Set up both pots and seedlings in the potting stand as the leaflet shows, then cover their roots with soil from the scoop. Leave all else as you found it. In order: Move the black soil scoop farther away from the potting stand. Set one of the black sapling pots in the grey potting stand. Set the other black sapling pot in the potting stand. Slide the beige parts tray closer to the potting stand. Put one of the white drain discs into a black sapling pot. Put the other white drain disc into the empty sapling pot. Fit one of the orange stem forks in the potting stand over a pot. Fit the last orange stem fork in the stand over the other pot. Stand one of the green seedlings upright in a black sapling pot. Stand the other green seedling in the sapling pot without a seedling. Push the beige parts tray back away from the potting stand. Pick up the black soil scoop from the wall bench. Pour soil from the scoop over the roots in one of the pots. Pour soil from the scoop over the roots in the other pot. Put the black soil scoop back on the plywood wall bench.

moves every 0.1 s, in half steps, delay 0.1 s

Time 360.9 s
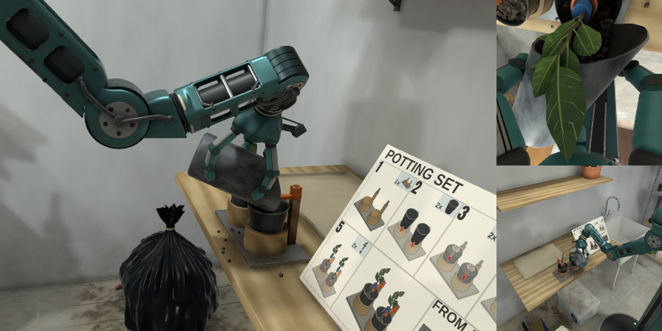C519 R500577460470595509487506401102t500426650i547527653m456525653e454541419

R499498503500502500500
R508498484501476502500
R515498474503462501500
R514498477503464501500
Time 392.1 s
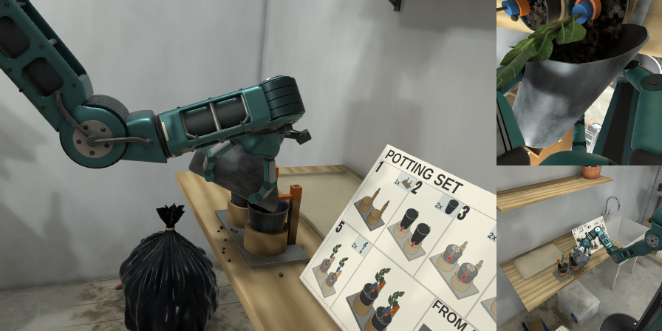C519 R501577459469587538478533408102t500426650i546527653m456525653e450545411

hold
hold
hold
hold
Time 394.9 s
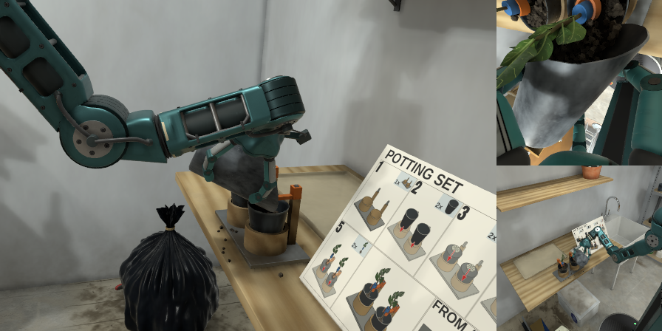C519 R501577459469587538478533408102t500426650i546527653m456525653e450545411

hold
hold
hold
hold
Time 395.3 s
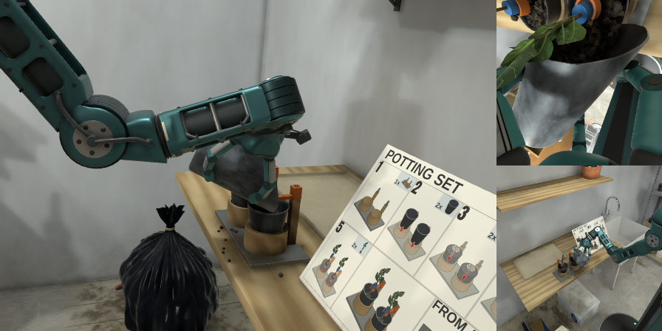C519 R501577459469587538478533408102t500426650i546527653m456525653e450545411

hold
hold
hold
R508498493500486500500
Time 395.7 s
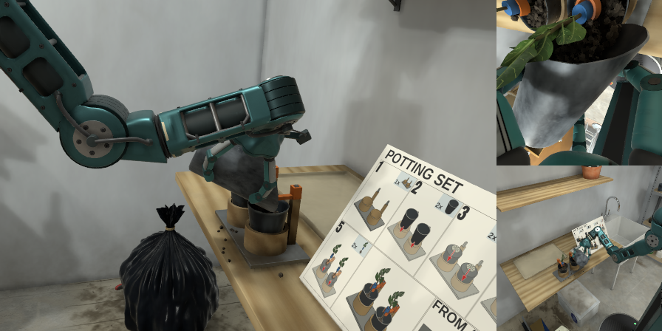C519 R501577459469587538478533408102t500426650i546527653m456525653e450545411

R514498488500478500500
R512498497501494502500
R499498509501514502500
R489498515500524500500
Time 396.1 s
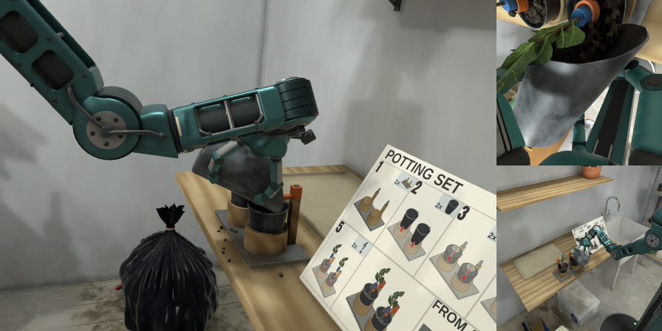C519 R503577458466587536483533407102t500426650i546527653m456526653e455542411

R485498515502522499500
R491498504502502499500
R503498490500480500500
R518500480501464502500
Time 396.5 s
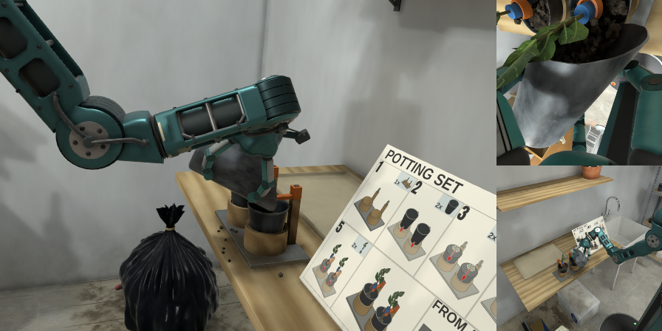C519 R500576460470587539477533408102t500426650i546527653m456525653e449546411

R524500479501462502500
R513498495503492501500
R495496513503528501500
R479496524500544500500
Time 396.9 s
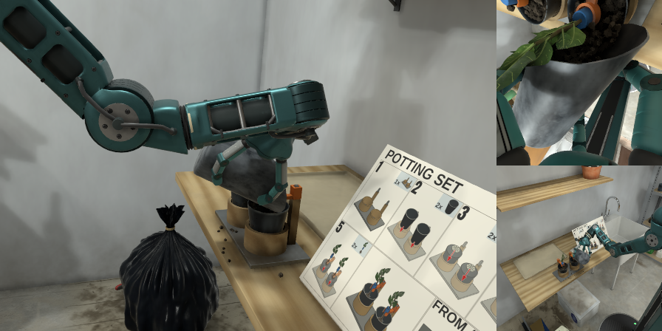C519 R504577457464586535489534406102t500426650i546527653m456526653e458539412

R478496524502540499500
R489498505503508501500
R504500483503472501500
R522500474503456501500
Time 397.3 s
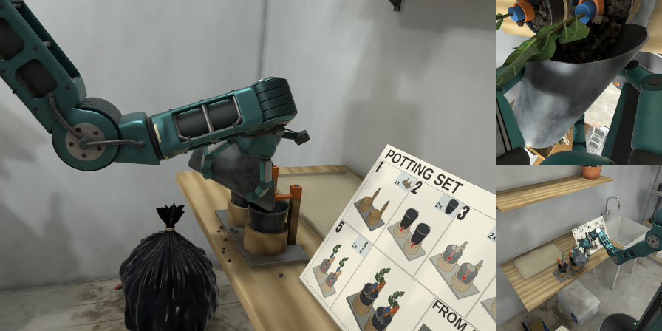C519 R500576460470586541475534410102t500426650i546527653m456525653e448546411

R527500476503460501500
R512496493503492501500
R491496515501526502500
R478498524500542500500
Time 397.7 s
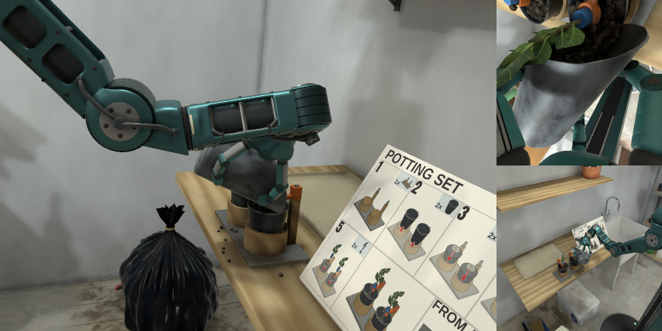C519 R504577457462585537488535407102t500426650i546527653m456526653e459538411

R477496522502540499500
R489498505503508501500
R505500485503472501500
R522498474503456501500
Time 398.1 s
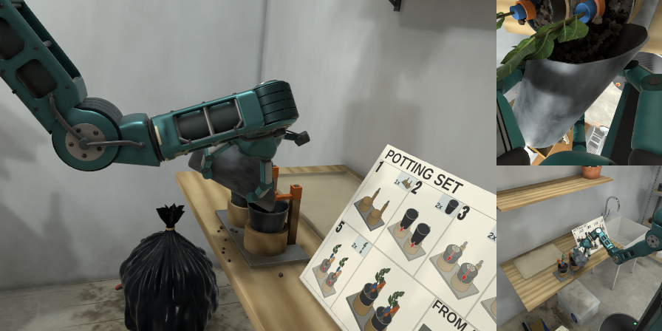C519 R500576460469585543475536410102t500426650i546527653m456525653e449546410

R527498476501460502500
R513496495501492502500
R493496514503526501500
R477498522503544501500
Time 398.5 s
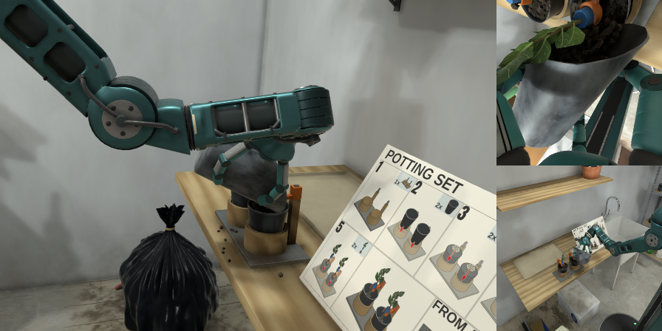C519 R504577457461584538489537408102t500426650i546527653m456526653e460537411

R477496522502540499500
R489498505503508501500
R503500486503476501500
R508500484501474502500
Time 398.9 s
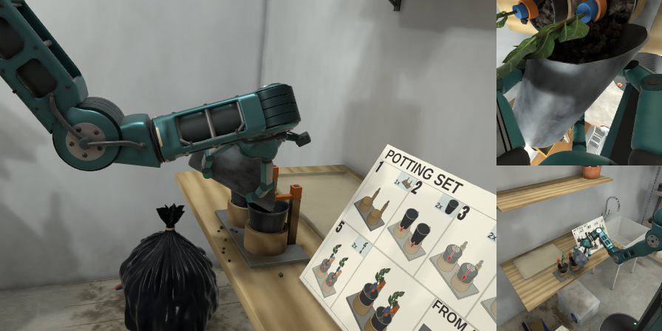C519 R500576460468583545475538411102t500426650i546527653m456525653e449546410

hold
hold
hold
hold
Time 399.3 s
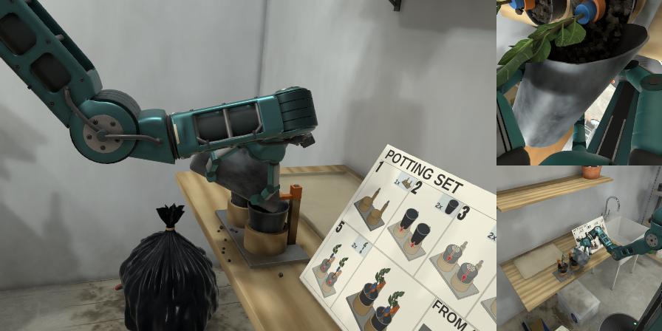C519 R501576458463583542482538409102t500426650i546527653m456525653e454543410

R500498500
hold
hold
hold
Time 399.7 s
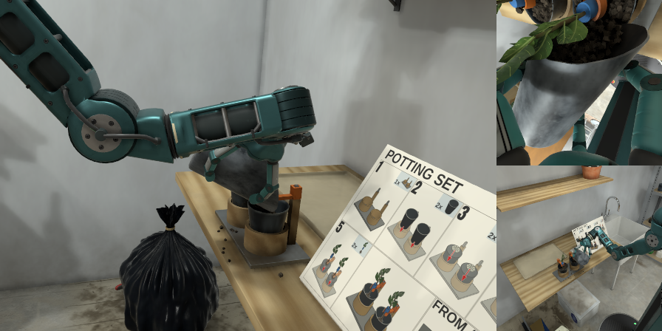C519 R501576458463583542482538409102t500426650i546527653m456525653e454543410

hold
hold
hold
hold
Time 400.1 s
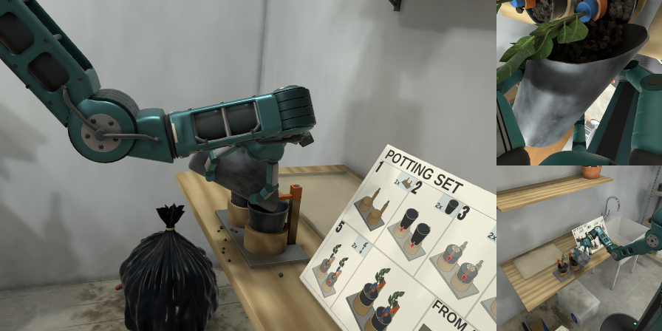C519 R501576458463583542482538409102t500426650i546527653m456525653e454543410

hold
hold
hold
hold
